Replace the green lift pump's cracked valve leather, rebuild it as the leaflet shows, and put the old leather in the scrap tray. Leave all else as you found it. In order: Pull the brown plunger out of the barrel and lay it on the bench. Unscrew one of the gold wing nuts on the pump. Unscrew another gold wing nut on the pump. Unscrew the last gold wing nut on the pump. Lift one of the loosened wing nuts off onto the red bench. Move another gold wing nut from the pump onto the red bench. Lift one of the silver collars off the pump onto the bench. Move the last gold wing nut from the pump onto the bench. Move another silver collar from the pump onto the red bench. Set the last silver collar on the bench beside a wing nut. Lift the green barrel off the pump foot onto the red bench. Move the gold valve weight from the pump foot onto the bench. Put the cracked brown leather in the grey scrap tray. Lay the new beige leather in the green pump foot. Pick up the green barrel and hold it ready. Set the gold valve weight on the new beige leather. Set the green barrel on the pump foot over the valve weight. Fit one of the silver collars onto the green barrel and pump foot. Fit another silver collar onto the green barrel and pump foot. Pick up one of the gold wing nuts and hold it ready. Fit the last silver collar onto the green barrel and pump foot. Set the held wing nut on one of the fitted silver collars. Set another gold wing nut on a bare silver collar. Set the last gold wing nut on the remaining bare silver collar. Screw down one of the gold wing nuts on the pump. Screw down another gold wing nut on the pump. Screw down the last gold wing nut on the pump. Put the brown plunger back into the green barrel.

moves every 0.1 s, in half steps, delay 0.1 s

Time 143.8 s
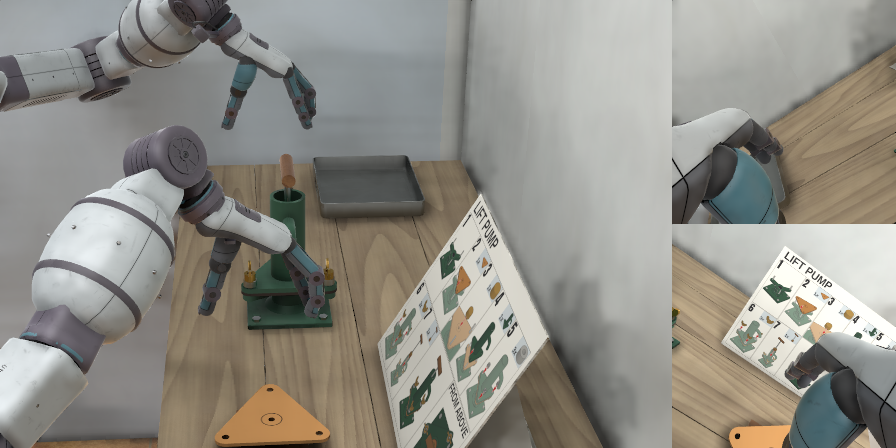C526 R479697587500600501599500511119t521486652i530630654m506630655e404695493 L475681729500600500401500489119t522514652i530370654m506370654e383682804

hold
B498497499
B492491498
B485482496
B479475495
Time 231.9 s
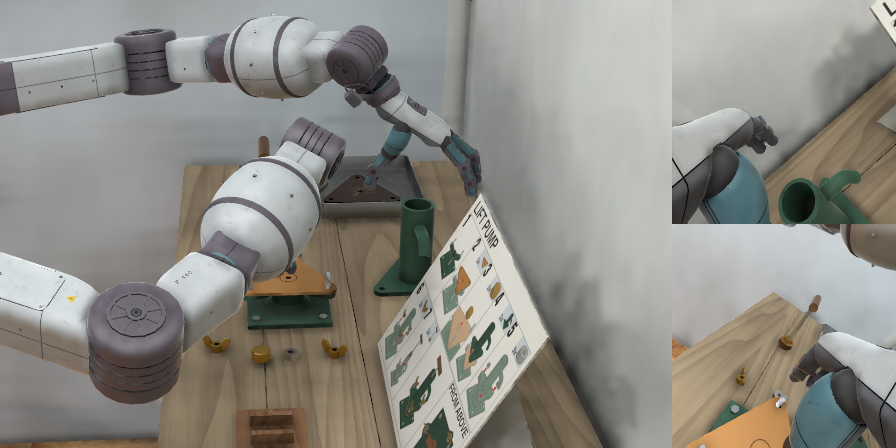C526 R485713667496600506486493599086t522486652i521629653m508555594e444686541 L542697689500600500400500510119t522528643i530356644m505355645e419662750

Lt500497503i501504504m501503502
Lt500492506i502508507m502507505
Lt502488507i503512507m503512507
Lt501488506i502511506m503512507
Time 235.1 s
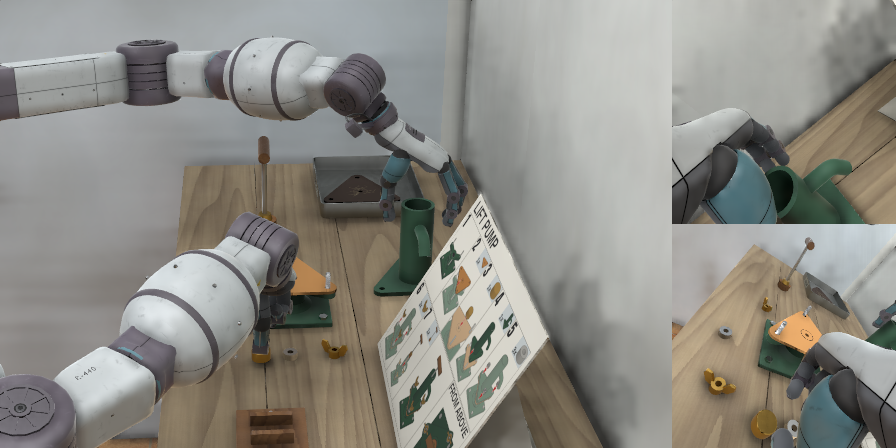C526 R480732622500600504518496598024t524528633i525589635m508554593e419692497 L542708688500600501400500504080t522492653i534392654m509392654e419667749

R493512501 L498502499497504501500t500491500i500509500m500508500
R491522500 Lt500489500i500511500m500510500
R491528500 Lt500489500i500511500m500511500
R491530500 Lt500490500i500511500m500511500
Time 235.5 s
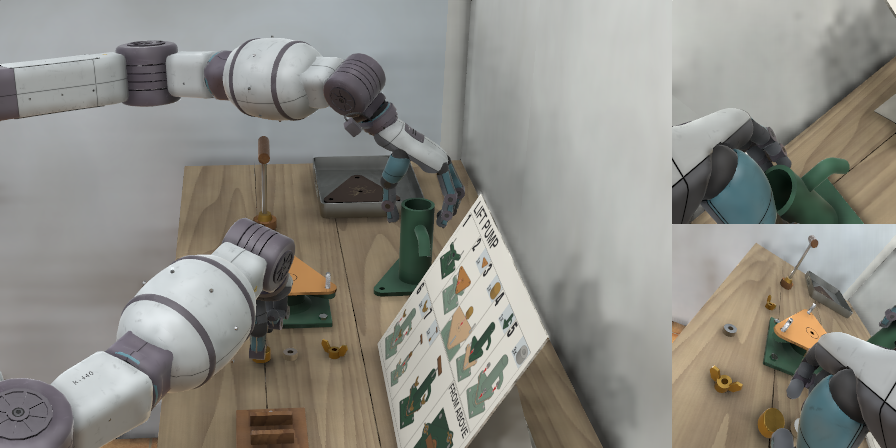C526 R478736622500600504518496598024t524528633i525589635m508554593e418694497 L542708688500600500400500506057t522481653i534404654m509403654e419667750

R496530500 Lt500496500i500511500m500511500
R498524499498500499500 Lt500502500i500499500m500503500
R500514500 L500498500t501490498i499504499m500504498
L498494499t502475496i499509498m500508497
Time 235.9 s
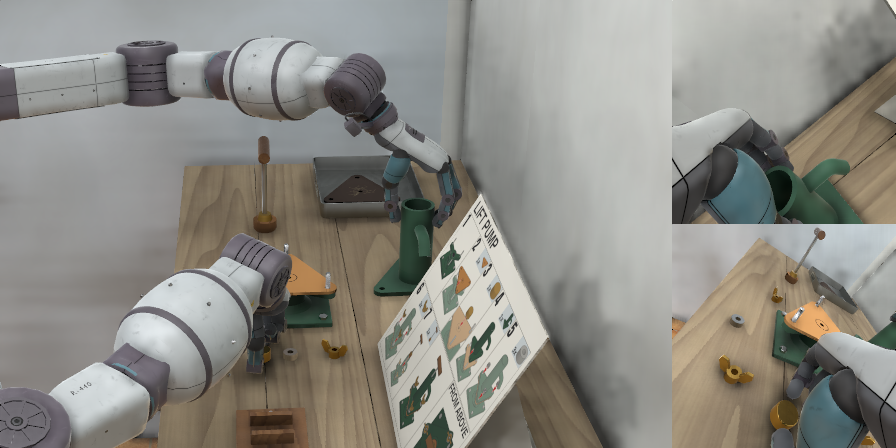C526 R477741622501600503518497598024t524528633i525589635m508554593e418696497 L542708688500600500400500506052t521480653i534408655m509408655e419667750

L498488499t503466492i498515497m499513495
L500474500t503469493e499480502
L500458500t503467492i498519496m499518495
L500438500
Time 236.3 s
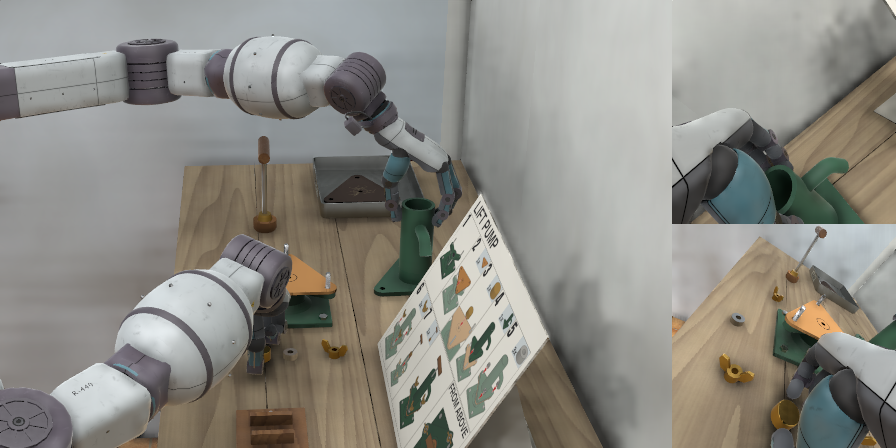C526 R478742622501600503518497598024t524528633i525589635m508554593e418696497 L542706688499600500400499506048t522477653i534409655m508408654e419665750

L498424499
L498416499i497517496
L496402498
L497408496e504460491
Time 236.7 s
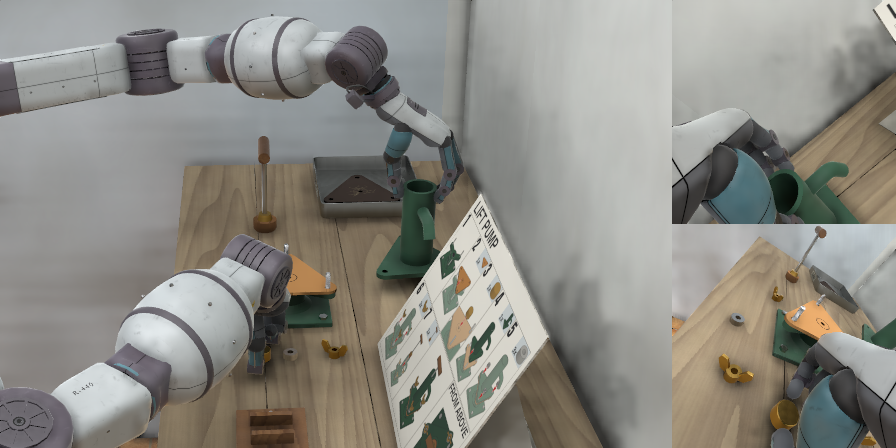C526 R478742622501600503518497598024t524528633i525589635m508554593e418696497 L542692688500600500400500506047t522477653i535410655m508409655e420659749

L496422498e504462493
L497444501e500476496
L497460501e499484497
L498472499e499492497
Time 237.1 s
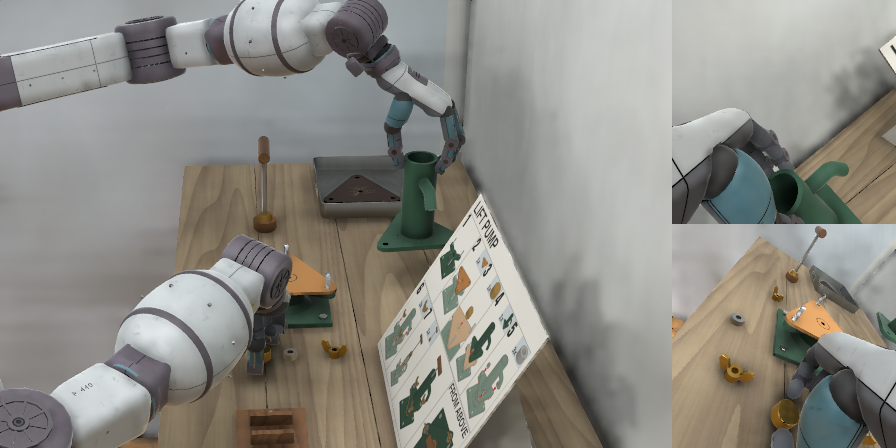C526 R478741622501600503518497598024t524528633i525589635m508554593e418696497 L542682688500600500400500506047t522477653i534410655m508409655e421654748

Le498492499
hold
hold
hold
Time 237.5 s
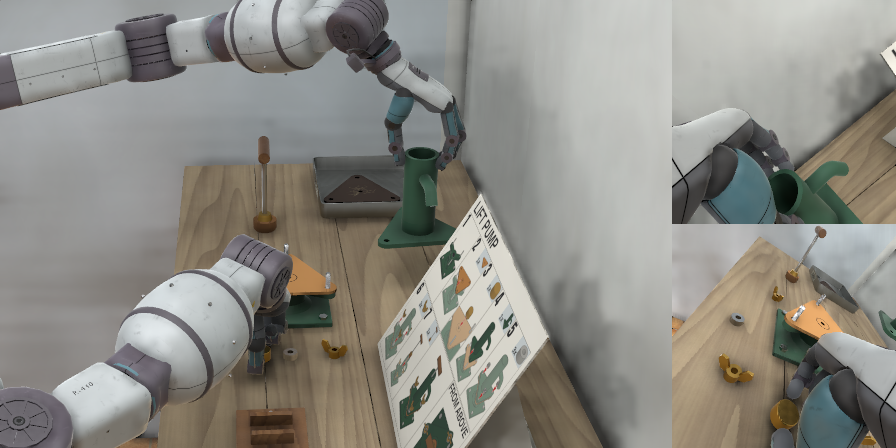C526 R478742622501600503518497598024t524528633i525589635m508554593e417696497 L542681688500600500400500506047t522477653i534410655m508409655e421654747

hold
L496484500
R494496499 L494482499
hold
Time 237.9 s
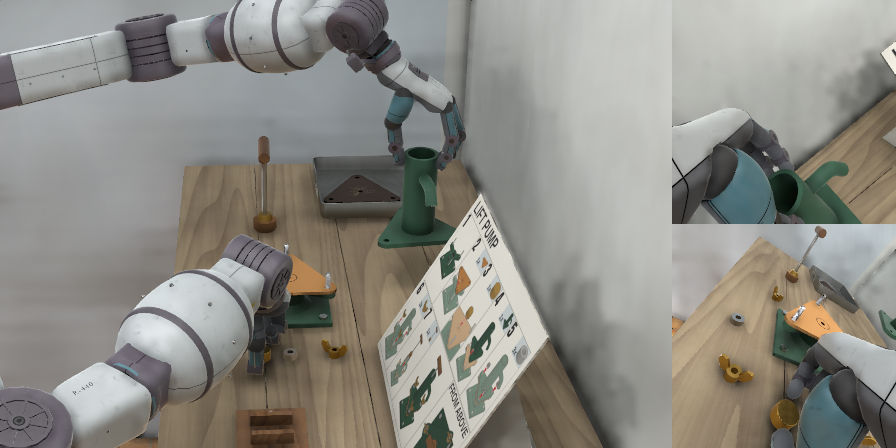C526 R477741622501600503518497598024t524528633i525589635m508554593e417696497 L542681688500600500400500506047t522477653i534410655m508409655e421654748

hold
L496486498
hold
R498498499t500502500i500498500
R500500500t500505500i500495500
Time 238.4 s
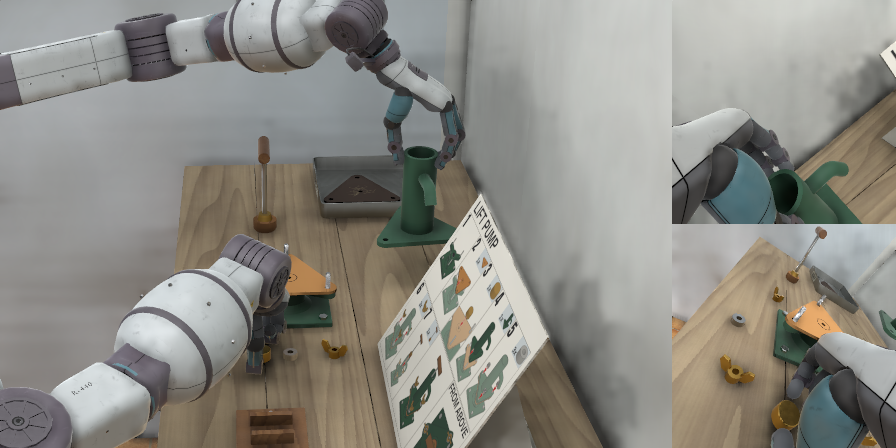C526 R477741622501600503518497598023t524528633i525588635m508554593e417696497 L542681688500600500400500506047t522477653i534410655m508409655e421654748

hold
R498500499i501495500
Rt500502500i501495500
hold
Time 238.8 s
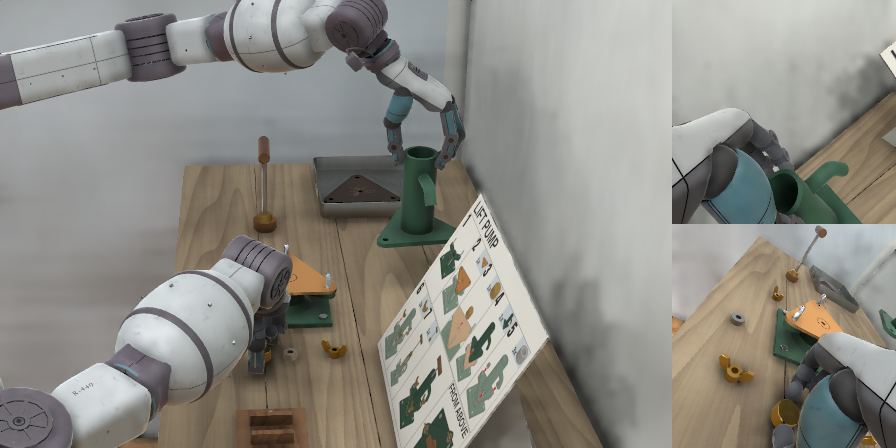C526 R478742622501600503518497598015t524533633i526582635m508554593e417696497 L542681688500600500400500506047t522477653i534410655m508409655e421654748

R497498501t500502500i500496500
Rt500499500i499500500
Rt500501499i500498499m500500499
Rt501504498i501495498m500499496
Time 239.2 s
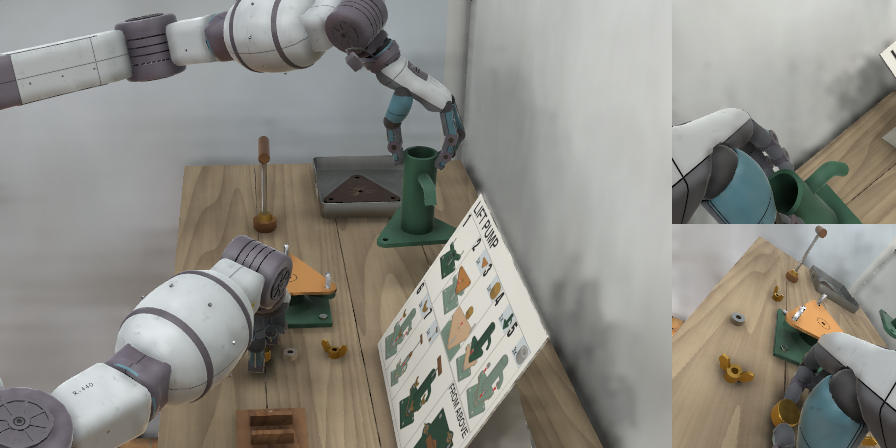C526 R478742622501600503518497598015t524533633i526580635m508554593e417696497 L542681688500600500400500506047t522477653i534410655m508409655e421654748

Rt500506498i501494498
R496496498m500500496
R496488498t500506499i501493498m501500496
R499480502m501500496
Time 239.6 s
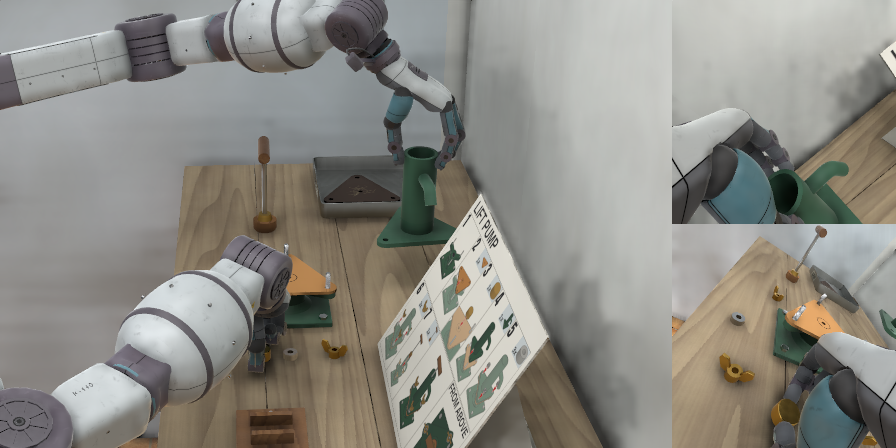C526 R478742622501600503518497598012t524535633i526579635m508554587e417696497 L542681688500600500400500506047t522477653i534410655m508409655e421654748

R500468509m500500496
R502458523m500500496
R506452541e532482529
R510450561m500500496e544482546
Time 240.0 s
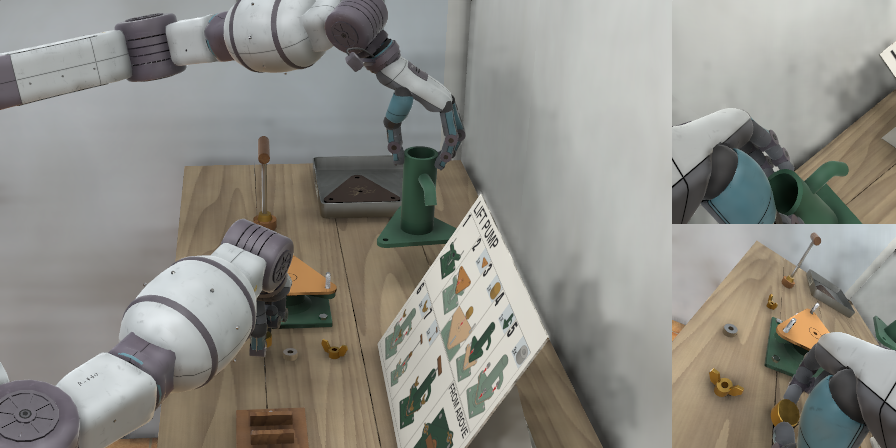C526 R479734627501600503518497598012t524535633i526579635m509554582e421693500 L542681688500600500400500506047t522477653i534410655m508409655e421654748

R515452574502500501500e550484561
R517454587e552488570
R517462591m500502499e551490577
R517470591e548490579
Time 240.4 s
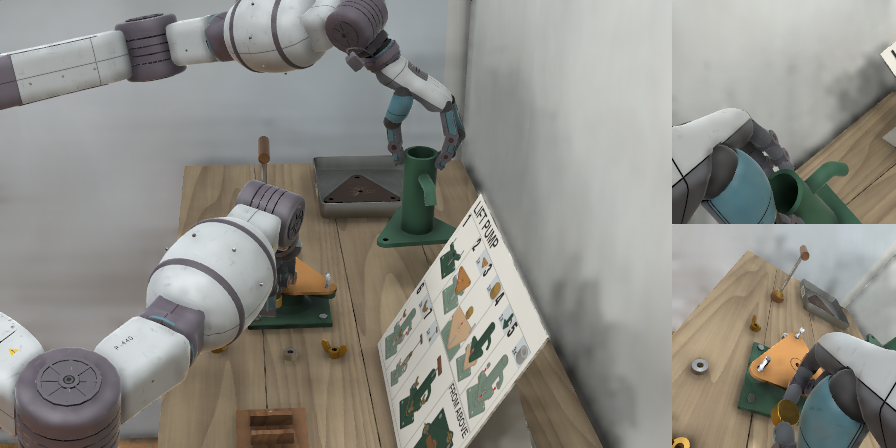C526 R483725644500600503518497598012t524535633i526579635m509554580e432690515 L542681688500600500400500506047t522477653i534410655m508409655e421654748

R516482588e541494579
R515490579e534498571
R510500561e524502554
R506506541e514504536
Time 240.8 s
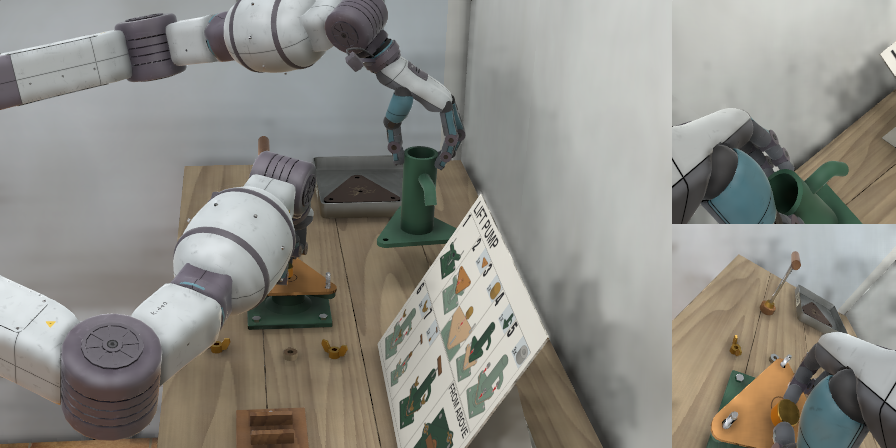C526 R486724660500600503518497598013t524535633i526579635m509556579e440690530 L542681688500600500400500506047t522477653i534410655m508409655e421654748

R503506521
R499504506
hold
R496498498
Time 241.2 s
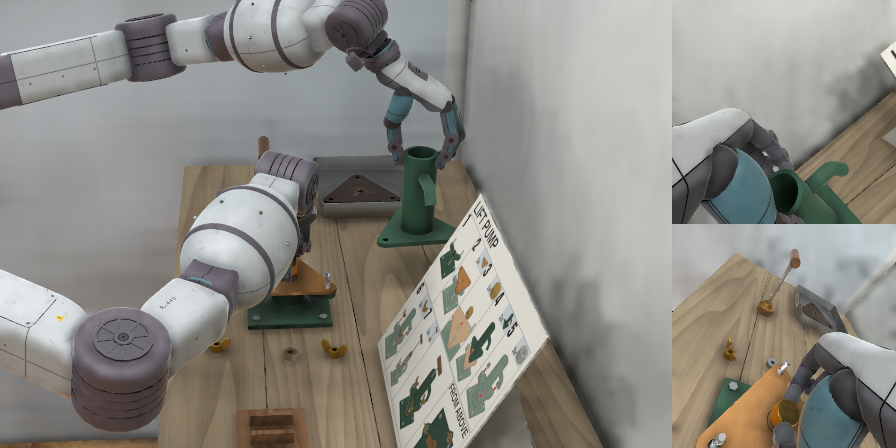C526 R487725663500600503518497598013t524535633i526579635m509556579e440690532 L542681688500600500400500506047t522477653i534410655m508409655e421654748

hold
hold
R496498498
R496500498
R496502498
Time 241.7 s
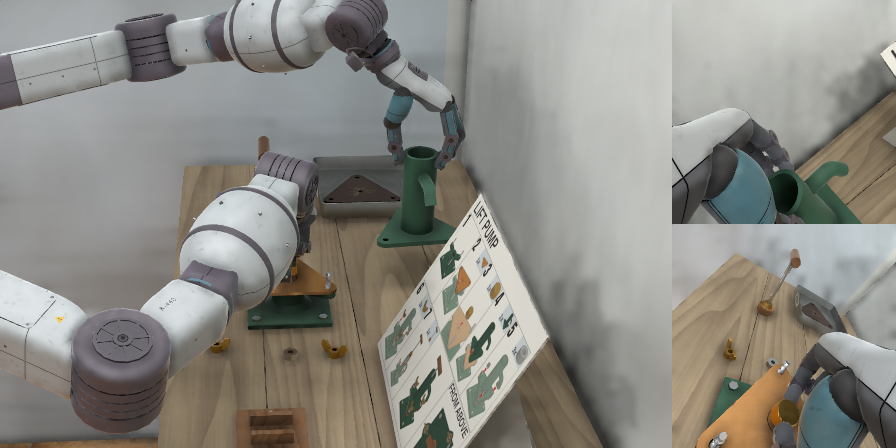C526 R487726663500600503518497598013t524535633i526579635m509556579e440691532 L542681688500600500400500506047t522477653i534410655m508409655e421654748

R496504498
R496506498
R498506499
R498504499
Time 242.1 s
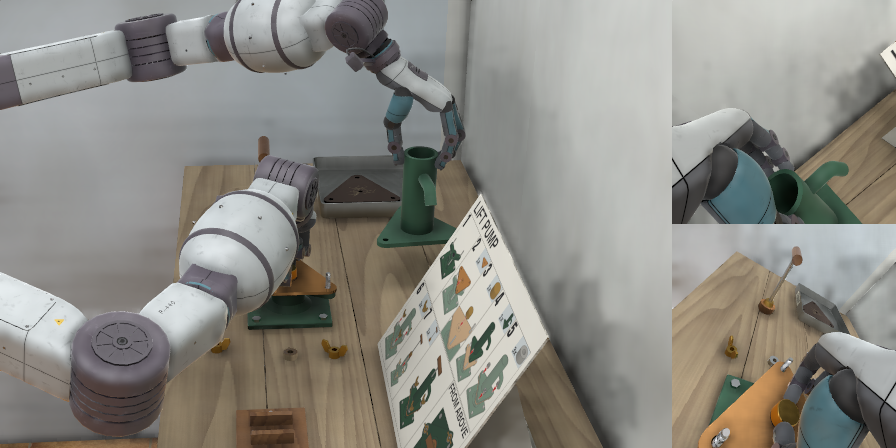C526 R487728663500600503518497598013t524535633i526579635m509556579e440692532 L542681688500600500400500506047t522477653i534410655m508409655e421654748

R497502501
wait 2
R496498498
hold
Rt501505498i501495498
Rt500502499i500498499
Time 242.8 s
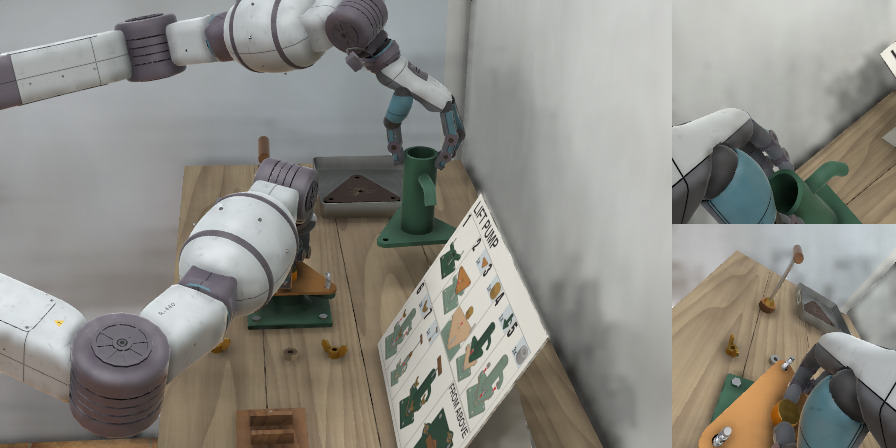C526 R487728663500600503518497598012t524535633i526579635m509556579e440692532 L542681688500600500400500506047t522477653i534410655m508409655e421654748

R498496499t500499500i500501500
hold
R498494499t500498500
R496488500i500501500
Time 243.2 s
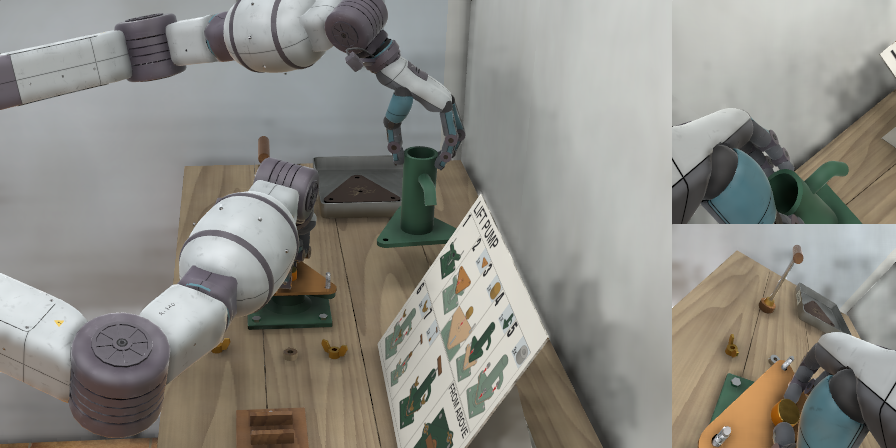C526 R487728663500600503518497598015t524533633i526581636m509556579e440692532 L542681688500600500400500506047t522477653i534410655m508409655e421654748

R496478498t500496500i500503499
R497468492500498500500t500492501i499508499m500499504
R500464482500496500500t500494500i499507500m500499508
R501472462500494500500t500498500m500498509
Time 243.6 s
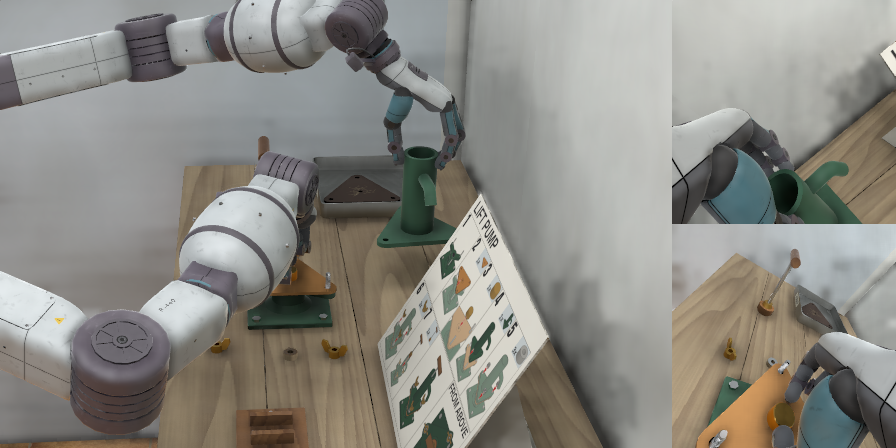C526 R487724662500600503517497598023t524528634i525586635m509555581e440690531 L542681688500600500400500506047t522477653i534410655m508409655e421654748

R503484444500492500500m500500507e486492460 L495486497
R504504424500488500500m500500506e477500446 L486486493
R506520411500486500500e470510443 L475484488
R507534405500484500500e464518442 L456482480498502499500
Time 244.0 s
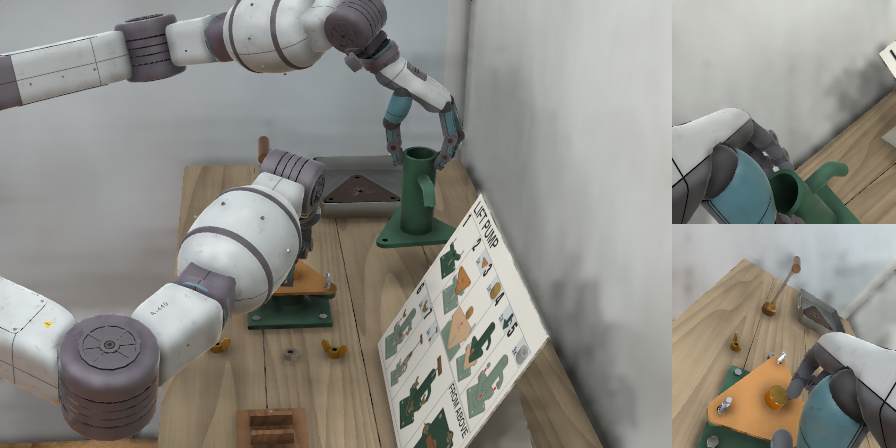C526 R488722649500600504510496599024t524527633i525589635m509554591e436690521 L540681687500600500400500506047t522477653i534410655m508409655e420654749

R508540408500484500500e466518447 L439482474
R506540416500486500500e469516454 L425482467497504501500
R503534426500488500500e474512463 L418482464
R503524445498490499500 L414480462499504502500
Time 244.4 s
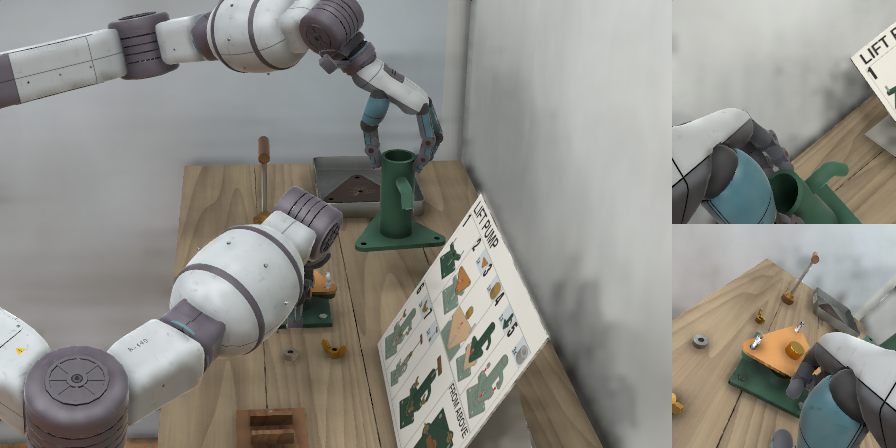C526 R490731631500600504499496600024t524527633i525589635m509554592e429693510 L528680681500600499400501508047t522477653i534410655m508409655e414655756

R503516463497494501500m500500501 L414480462499504502500e475496528
R499506484 L415482464e476494526
R498500495 L416484463496504503500e477492524
L416484463e482494518
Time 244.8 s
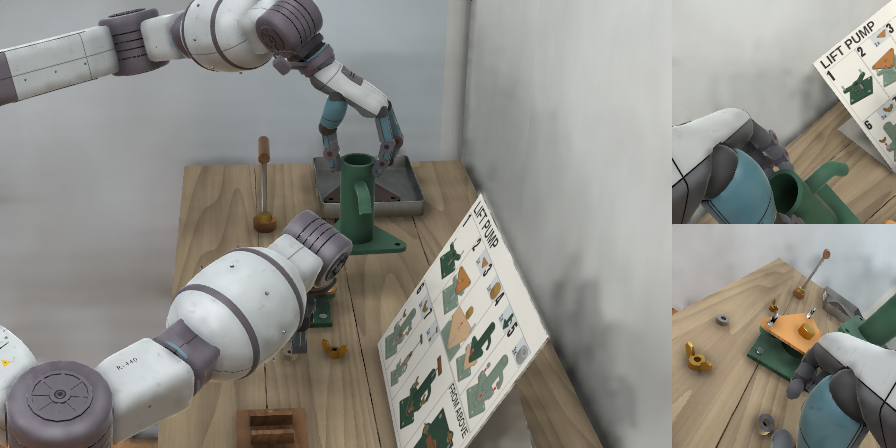C526 R491734625499600504496496600024t524527633i525589635m509554593e427694509 L508679673500600498401501511047t522477653i534410655m508409655e409654761

L416484463499504502500e482492518
L420486463499504502500e487494513
L425486467499504502500e487494513
L441492475e490498511
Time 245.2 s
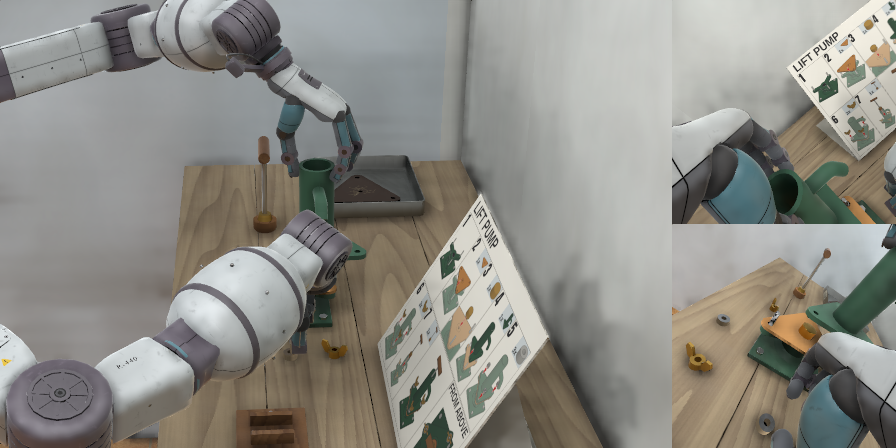C526 R491734625499600503496497600024t524527633i525589635m509554593e427694509 L494679666500600497401501513047t522477653i534410655m508409655e406654764

L458496481499502502500e496498504
R498498499 L479500489e499502502
L491500496e500500500
Le500498500
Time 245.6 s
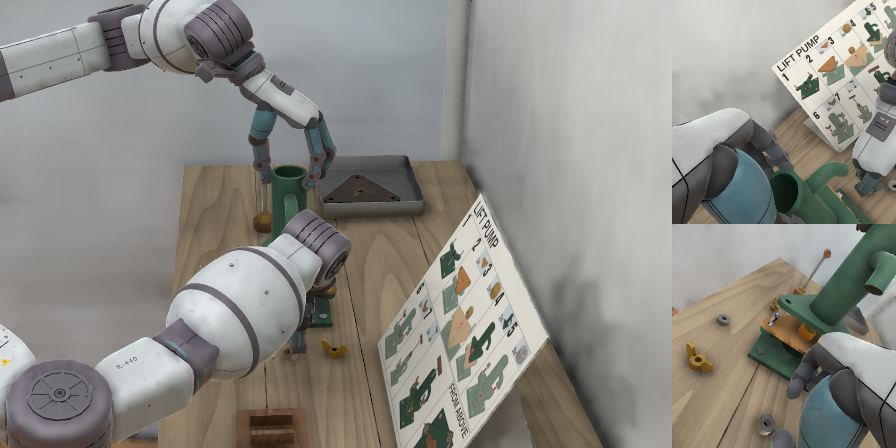C526 R491734625499600503496497600024t524527633i525589635m509554593e427694509 L486681663499600497401500514047t522477653i534410655m508409655e405655765

hold
hold
hold
L496488498
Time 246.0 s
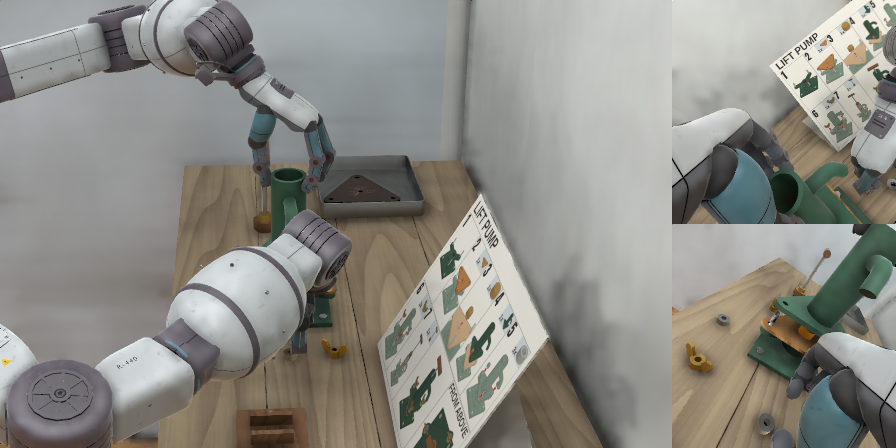C526 R491734625499600503496497600024t524527633i525589635m509554593e427694509 L486681663499600497401500514047t522477653i534410655m508409655e405655765

L497490496
L497492496
L497494496
L496496496498502499500
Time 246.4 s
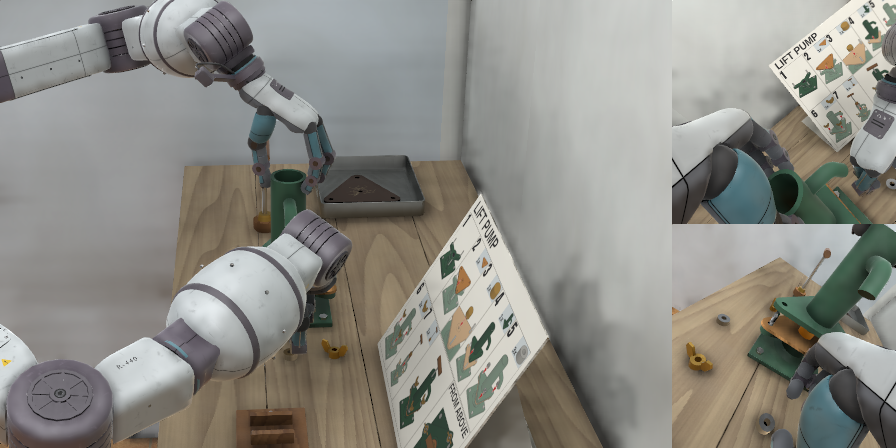C526 R491734625499600503496497600024t524527633i525589635m509554593e427694509 L486682662499600497401500514047t522477653i534410655m508409655e406655765

L496498498
L497500501
L498500499500500500500
L498502499
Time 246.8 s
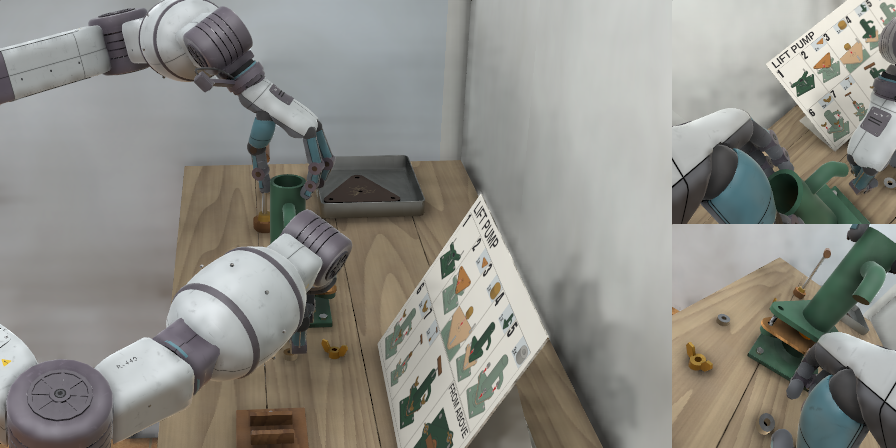C526 R491734625499600503496497600024t524527633i525589635m509554593e427694509 L486684662499600497401500515047t522477653i534410655m508409655e405657765

L497502501e496498504
L496504503e496502504
L495504502e495504506
L495506502e496504504
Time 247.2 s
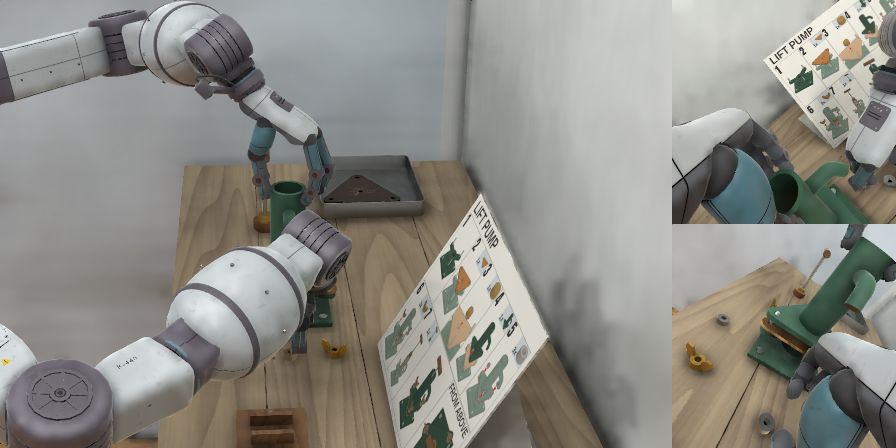C526 R491734625499600503496497600024t524527633i525589635m509554593e427694509 L486687662499600497401500515047t522477653i534410655m508409655e405658766

L497502501e496500504
L497498501e499502502
L497494501e499500502
Le499496502
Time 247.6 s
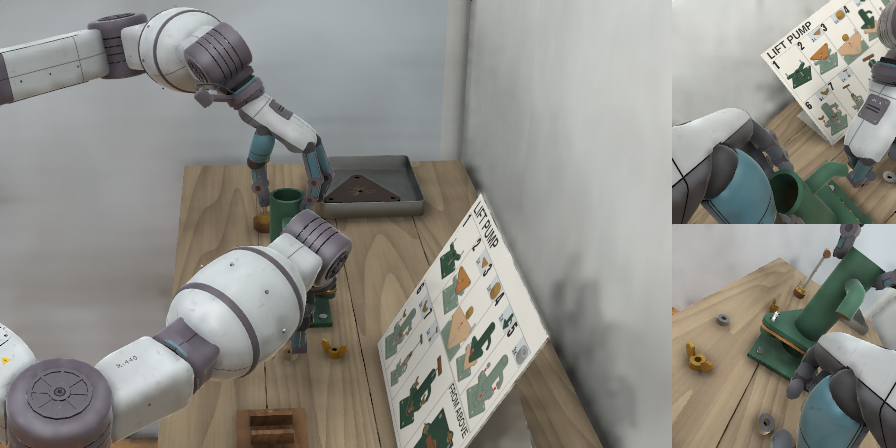C526 R491734625499600503496497600024t524527633i525589635m509554593e427694509 L486690663499600497401500515047t522477653i534410655m508409655e404659767

L498490499
hold
hold
L498498499t501474494i498513497m501512496
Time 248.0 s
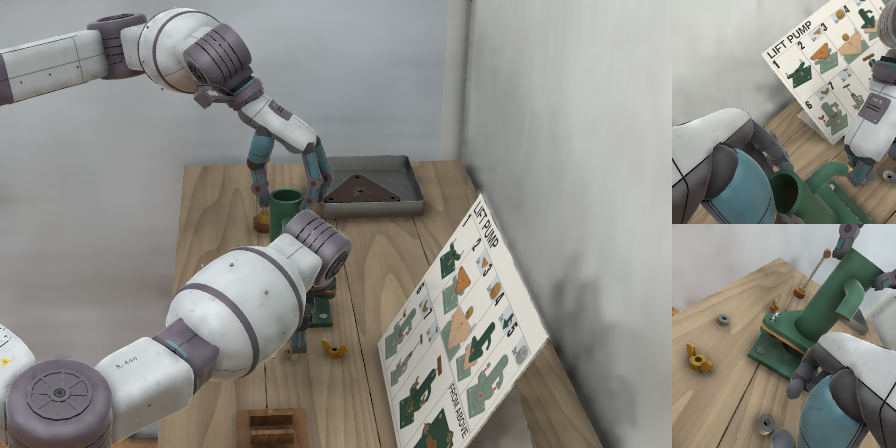C526 R491734625499600503496497600024t524527633i525589635m509554593e427694509 L486690663500600497401500515047t522477653i534410655m508409655e404659767

L498496499t500491499i499504499m500504499
Lt500501500i500499500m500499500
hold
Li500499500m500499500
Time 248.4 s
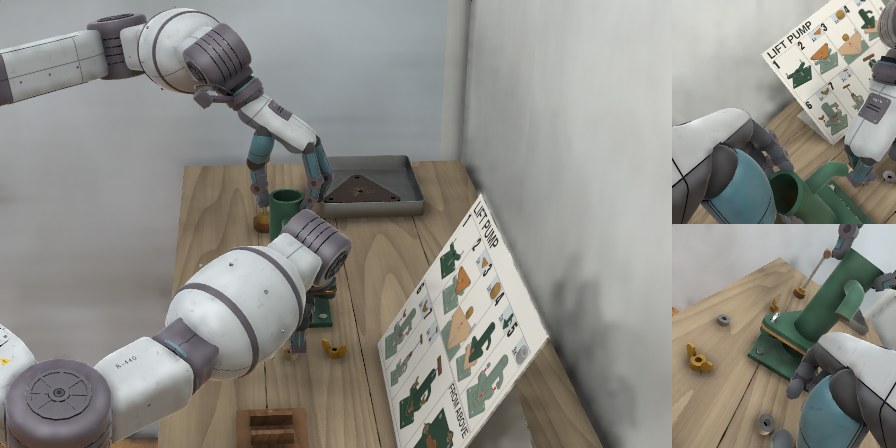C526 R491734625499600503496497600024t524527633i525589635m509554593e427694509 L486690662500600497401500515051t522480654i535408655m507407655e404659767

Lt501500500
L498494499t500502500i500497500m500498500
L500488500t500506500i499493500m501494500
L500476500t499507500i499490500m501490499
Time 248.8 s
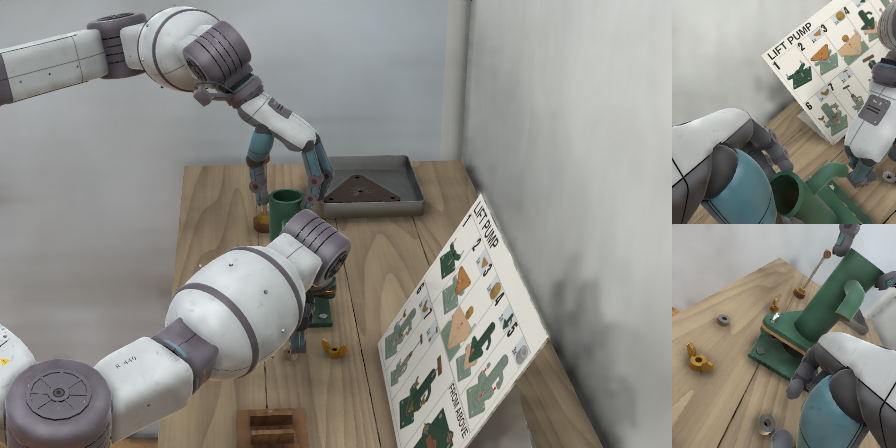C526 R491734625499600503496497600024t524527633i525589635m509554593e427694509 L486688662499600497401500515056t522482654i535405655m508404655e404658766

L500468500t500508500i499490500m501489499
L500462500t500509500i500490500m501490500
L500464500t500510500i500490500m501491500e501474498
L500472500t500510500i500489500m500490500e501480498
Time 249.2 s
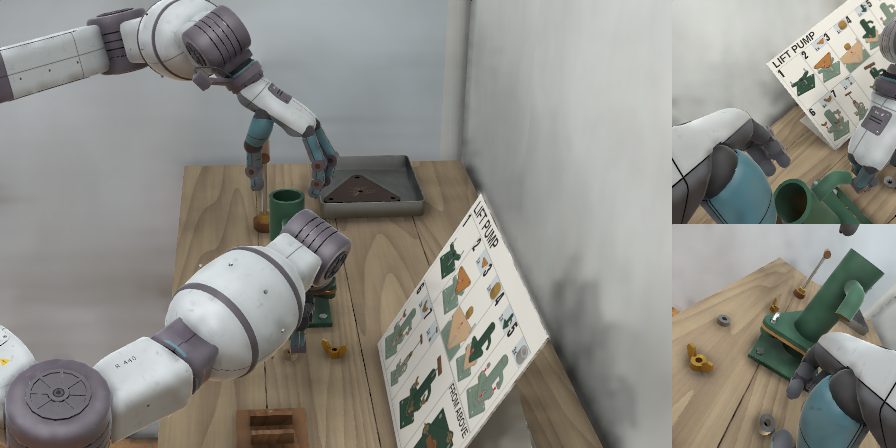C526 R490734625499600503496497600024t524527633i525589635m509554593e427694509 L486681662499600497401500515080t522492654i534392655m509391655e405655766

L499480502t500511500i500489500m500490500
L499492502t500511500i500489500m500489500
Lt500511500i500490500m500489500
Lt500510498m500489499
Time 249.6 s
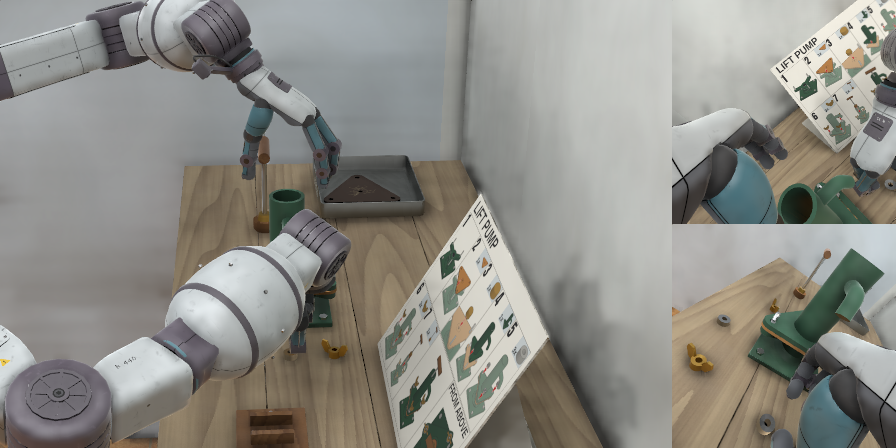C526 R490734625500600503496497600024t524527633i525589635m509554593e427694509 L486679663499600497401500515108t521506654i534377655m509378655e405654766

Lt500508499i499496500m500492500
Li500496499m500495500
hold
L502502501
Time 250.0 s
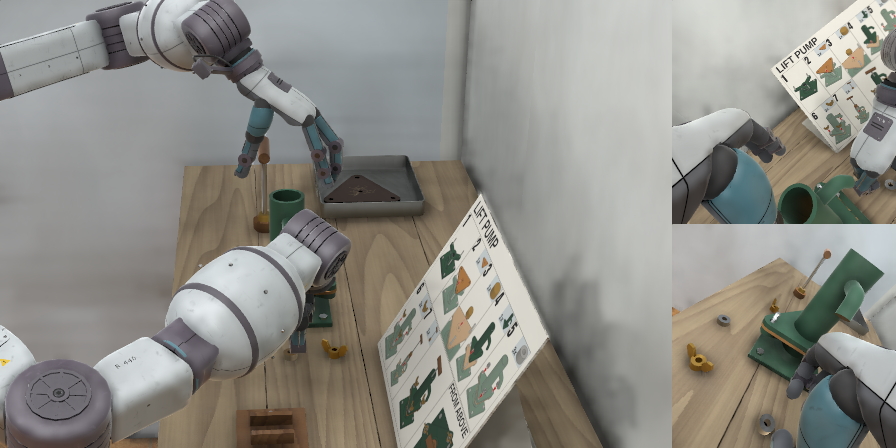C526 R490734625500600503496497600024t524527633i525589635m509554593e427694509 L486679662499600497401500515119t522514652i534371654m509370655e405654766

L504502500
hold
hold
hold
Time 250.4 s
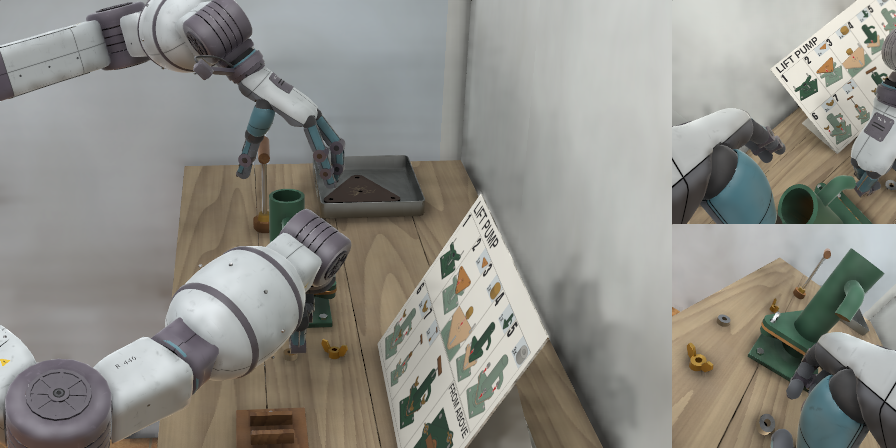C526 R490734625500600503496497600024t524527633i525589635m509554593e427694509 L486679662499600497401500515119t522514652i534371654m509370655e405654765

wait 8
Li498499500m500506500
Li495499499m498531495
Li491500499m498562474
Li492500499m500565446
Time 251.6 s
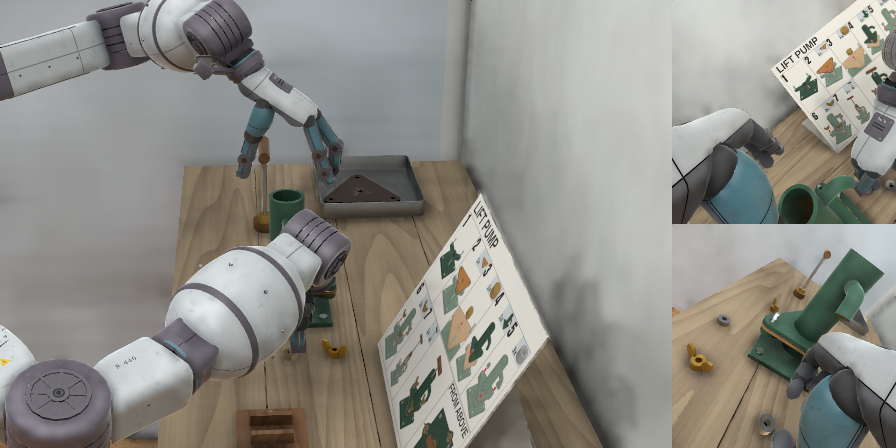C526 R490734625500600503496497600024t524527633i525589635m509554593e427694509 L486679662499600497401500515105t522514652i529374654m507404648e405654765

Li493497498m501541451
Lm501514470
Lm501503491
Lm500501493
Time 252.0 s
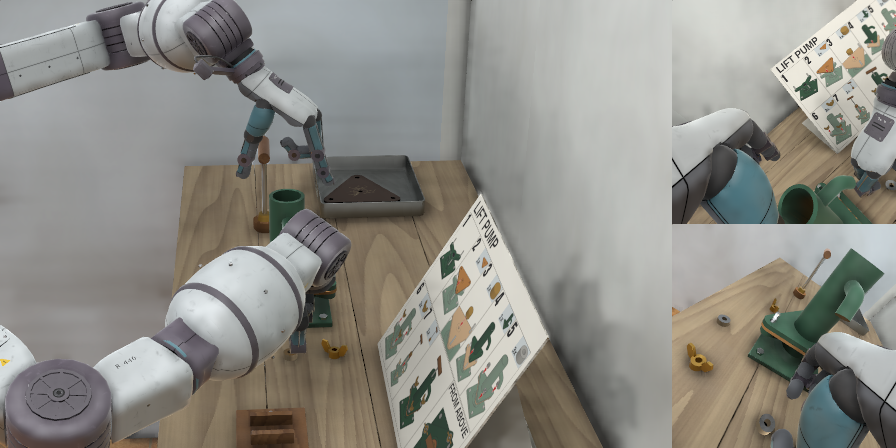C526 R490734625500600503496497600024t524527633i525589635m509554593e427694509 L486679662499600497401500515083t522514652i522375654m508445599e405654765

hold
Lm500500496
hold
Rt500503500i500497500 L496500500500502500500t500491502i500503501
Rt500505500i500495500 L486500497501506498500t500488501i500507500
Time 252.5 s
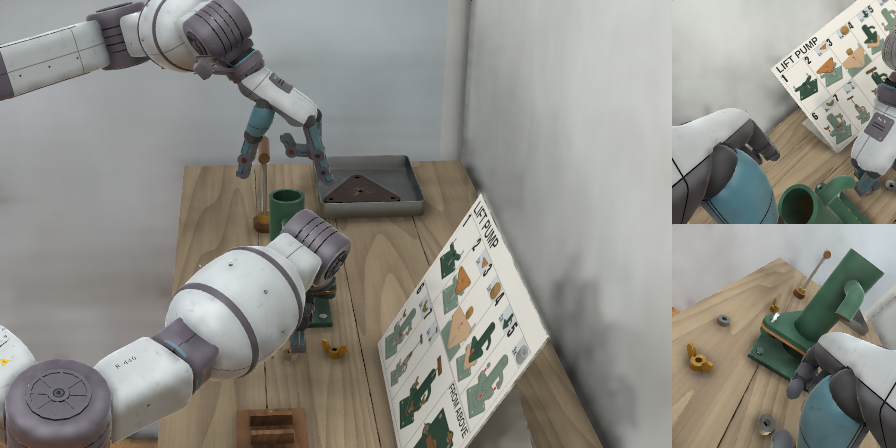C526 R490734625500600503496497600024t524527633i525589635m509554593e427694509 L486679662499600497401500515083t522514652i522375654m508445593e405654765

Rt500505500i501495500 L472498493501512498500t500486501i500510500
L456498485501520498500t500488500i500509499
Rt500499500 L444502481502528496500t499489500i499509499
Rt500501499i500497499m500500498 L440514481502532496500t500489500i500509500e476510522
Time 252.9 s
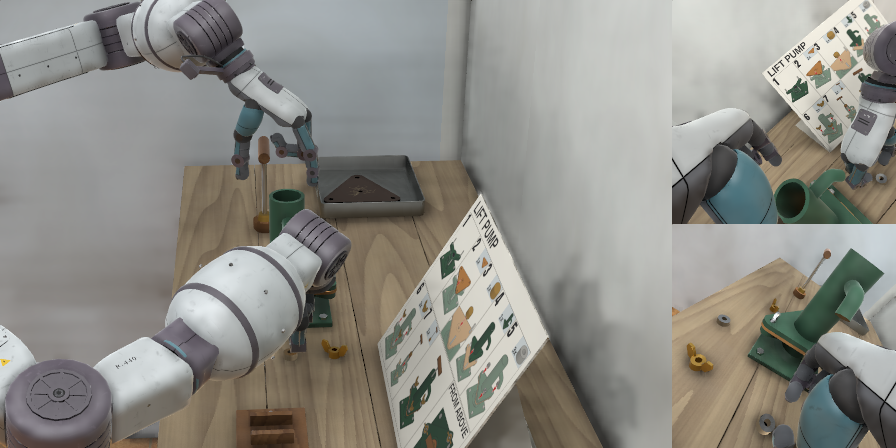C526 R490734625500600503496497600016t524532633i526583635m509554593e427694509 L478679660501600498404502529058t522496653i522389654m508445593e402655768

Rt500499500i499500500m499500500 L445530486502536496500t500490496i500510495e473518522
Ri500499500 L455550487501538498500t501489489i501511489e474528521
Rt500501500i500501500m500500501 L467566490501536498500t502490484i502510484e474534521
Ri500501500 L473578491502536496500t502493487i503509486
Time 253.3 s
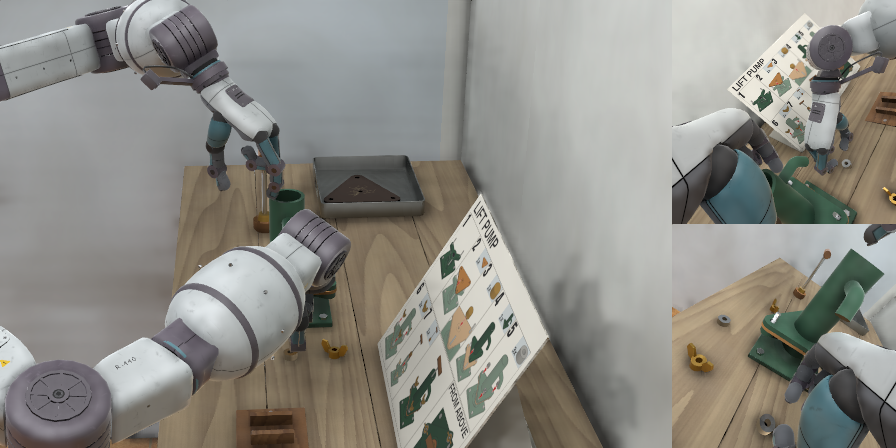C526 R490733625500600503496497600016t524532633i526582635m508554593e427694509 L469686657504600499413504550038t522483646i522402647m508445593e397660773

L474582494502536496500t501494490i502509491
L477582493502538496500t501493495i502509497
L476582495502538496500t500490497i501506499
L477582493502536496500t500493500i500502500e479536512
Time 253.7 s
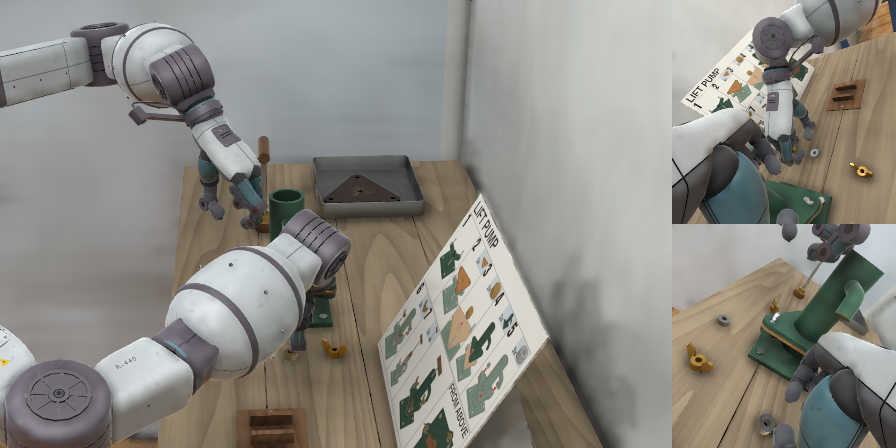C526 R490734625500600503496497600015t524533633i526583635m509554593e427694508 L464703656507600500430505571024t524474634i525414635m508445593e392669776

L477580493502536496500t500500499i500503499m500500498e482530509
L477580493502536496500t500503500i500501500m500500499e486530506
L476580495501534498500t500500499i500502500e487532505
L480572495501532498500t500497500m500500501
